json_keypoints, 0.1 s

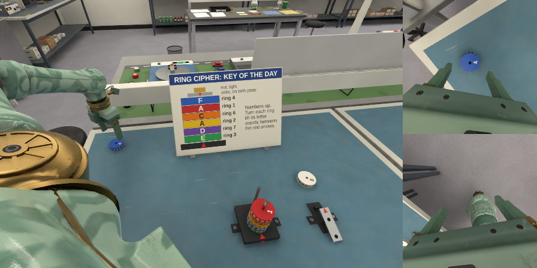R 339 -423 187, 0 0 -100, -84 -54 0, 110. L 237 703 76, 0 0 -100, 28 -96 0, 80. Base. Head 48 42. Camera 119 61 570, 50 54 -67, 74 -68 0
{"right": {"points": [339.5, -422.3, 306.7, 394.1, -387.6, 186.5, 284.7, -457.7, 186.8]}, "left": {"points": [237.1, 702.3, 196.2, 250.6, 654.6, 76.0, 223.0, 750.8, 76.4]}, "base": [0.0, 0.0, 0.000], "head": [0.829, 0.740]}

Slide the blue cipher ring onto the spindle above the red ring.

{"right": {"points": [339.7, -422.2, 306.7, 394.3, -387.5, 186.5, 284.8, -457.6, 186.8]}, "left": {"points": [236.8, 701.7, 175.9, 257.1, 656.5, 55.7, 215.6, 747.6, 56.1]}}
